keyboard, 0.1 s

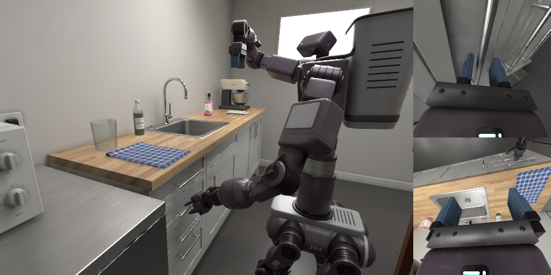R 160 -67 1142, 0 100 0, -43 0 -90, 94. L -77 612 926, -74 57 35, 50 82 -27, 33. Camera 643, 0 26 96, 100 -1 0

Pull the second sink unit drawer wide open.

L> x33
